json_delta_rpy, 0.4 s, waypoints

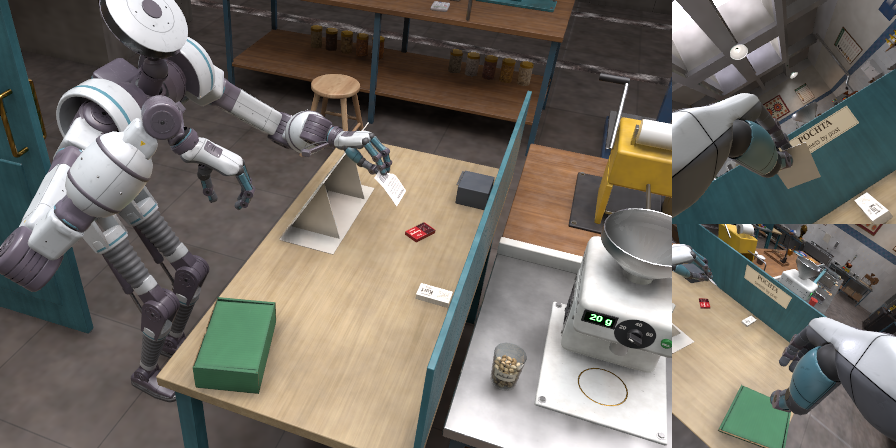R 563 -356 1245, -2 9 -100, 97 25 0, 45, tips 22 25 154, 30 91 155, 6 91 155. L 790 134 1101, 78 -13 -61, -60 11 -79, 0, tips 22 -48 153, 29 -66 154, 6 -63 154. Base. Camera 1265 -1463 2135, -29 75 -60, 92 38 3

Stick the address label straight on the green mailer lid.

{"right": {"position": {"x": 0.0, "y": 0.0, "z": -0.1}, "rotation": {"roll": 0.1, "pitch": 0.0, "yaw": -0.1}, "thumb": {"thumb_x": -0.5, "thumb_y": -0.3, "thumb_z": -0.1}, "middle": {"middle_x": 0.0, "middle_y": 0.2, "middle_z": 0.1}}, "left": {"position": {"x": -50.0, "y": -83.2, "z": -36.3}, "rotation": {"roll": -0.1, "pitch": -1.6, "yaw": 2.0}, "thumb": {"thumb_x": 0.6, "thumb_y": -3.6, "thumb_z": -1.0}, "index": {"index_x": 0.7, "index_y": 2.6, "index_z": -0.7}, "middle": {"middle_x": 0.1, "middle_y": 1.6, "middle_z": -0.8}}, "base": {"forward": -0.1, "left": -0.1, "turn_left": 0.0}}
